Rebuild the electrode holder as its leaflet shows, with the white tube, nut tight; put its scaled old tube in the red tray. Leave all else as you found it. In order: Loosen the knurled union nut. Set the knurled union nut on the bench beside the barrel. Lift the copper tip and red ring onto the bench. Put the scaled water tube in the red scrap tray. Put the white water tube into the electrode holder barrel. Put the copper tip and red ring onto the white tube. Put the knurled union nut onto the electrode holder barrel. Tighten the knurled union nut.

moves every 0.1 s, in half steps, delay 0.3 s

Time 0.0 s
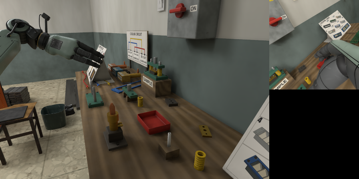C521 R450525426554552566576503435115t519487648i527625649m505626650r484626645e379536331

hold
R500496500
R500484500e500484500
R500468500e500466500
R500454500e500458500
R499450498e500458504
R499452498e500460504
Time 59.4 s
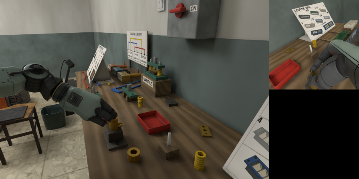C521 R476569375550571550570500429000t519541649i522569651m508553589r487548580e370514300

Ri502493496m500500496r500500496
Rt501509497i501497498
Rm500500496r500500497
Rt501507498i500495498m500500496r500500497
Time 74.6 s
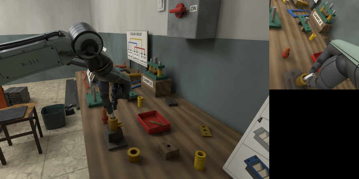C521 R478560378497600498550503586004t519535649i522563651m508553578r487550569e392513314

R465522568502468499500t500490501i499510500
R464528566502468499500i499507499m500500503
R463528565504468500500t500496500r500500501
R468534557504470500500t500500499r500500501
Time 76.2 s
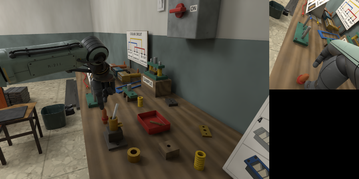C521 R464570405499600498505502600027t520524649i519588650m508552589r487548580e400510324

R542462474477520508500t500501500i500499500m500501501r499500500
R544460473475520509500t500501500i500499500m500501500r500500501
R546460472475520509500t500504500i500496500m500500498r500500499
R545462470475520509500t500500501i500500501m500500501r500500501
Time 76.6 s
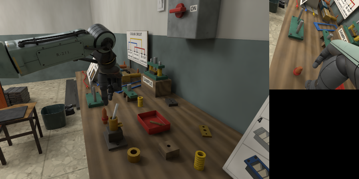C521 R472564399493599485517516597021t519528648i520584649m508552589r487548579e407507328

R541468470475520509500t500501500i500499500m500500501r500500501
R529484474477516508500t500498500i500501500r500500501
R517502477480514509500
R504516482483510507500
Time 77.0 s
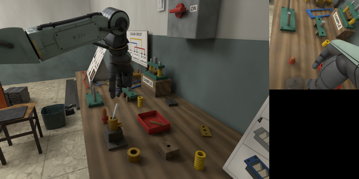C521 R481555392482594470530535589019t519530649i520583650m508552588r486548579e417501334

R498518488489506504500
R496512493
hold
hold
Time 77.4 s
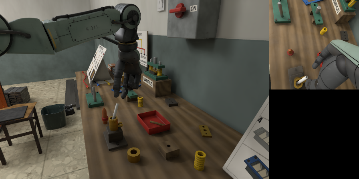C521 R484556387473587459535549580020t519529649i520584650m508552589r487548580e421498337

R496510498t500502500i500499500
R493520492498498501500t500505500i500496500
R491526489
R493526488t500504500i500496500
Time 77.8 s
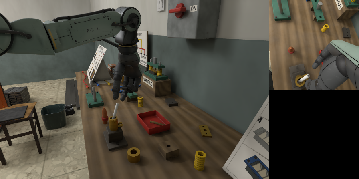C521 R483557386472587458536549579020t519529649i520584650m508552589r487548580e421498336

R493522488t500504500i500496500
R495516491t500504500i501496500
R497510495t500504500i501495500
Rt500504500i501496500
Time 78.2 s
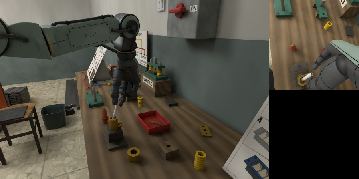C521 R482562384472586457535551579013t520534649i520580650m508552589r487548580e419500335

Rt500504500i500496500
Rt500504500i500496500
Rt500504500i500496500
Rt500504500i501496500
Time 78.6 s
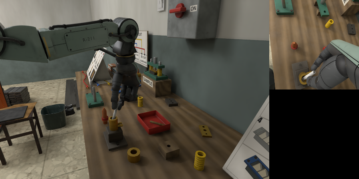C521 R481564383472586457535550579006t520539649i521574650m508552589r487548580e419500334

Rt500504500i501495500
Rt500499500
Rt500501500i500499500
Rt500506498i500496498m500500498r500500498
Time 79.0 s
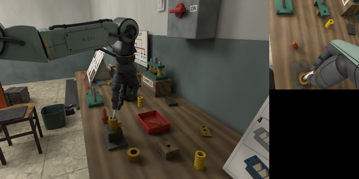C521 R481564383472586457535550579000t520542649i522570650m508552589r487548580e419500334

Rt500509498i500495498m500499496r500500496
Ri501494498
R501498502t501507498m500500496r500500496
R504490507m500500496r500500497
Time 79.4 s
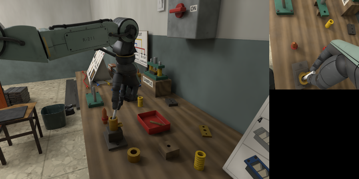C521 R481564383472586457535550579000t519543649i522568650m508553588r487548579e419500334

R506478510m500500496r500500497
R508472514m500500496r500501497
R508470514501500497500
R502476503508500493500m500501497r500501497
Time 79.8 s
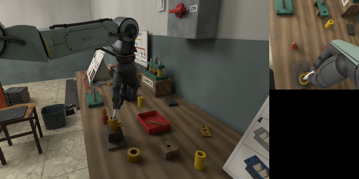C521 R482562383472586457535550579000t519544649i522569650m508552583r487549574e420499335

R494486490517500490500
R487492477524500486500
R484494472527500482500m500501499r500501499
R481494471529500481500
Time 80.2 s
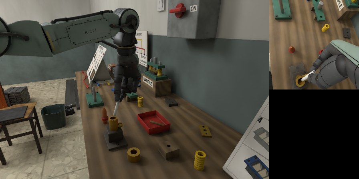C521 R483557385476589461537546581000t519544648i522569650m508553579r487550571e417501333

R482494473529500481500
R483496475530500483500
R486498476526500485500
R489498481518502487500
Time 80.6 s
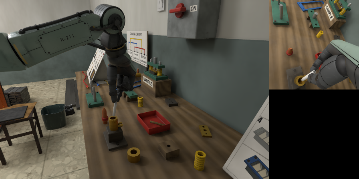C521 R480556381488597481541522588000t519544648i522569650m508554578r486551569e403509321

R492498486513502490500
R496500493507500496500
hold
hold
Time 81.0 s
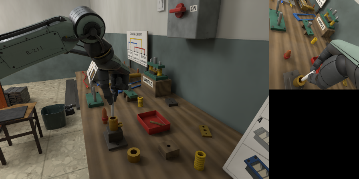C521 R477555377499600498543502590000t519544648i522569650m508554578r486551569e392513314

hold
R499508498504500500500
R500516496509500500500
R500524496
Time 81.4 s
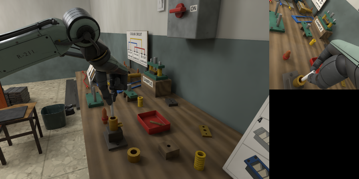C521 R477555377500600500543500590000t519544648i522569650m508554578r486551569e391513313

R501530497504500500500
R500534500502500499500
R500534500
R498532501
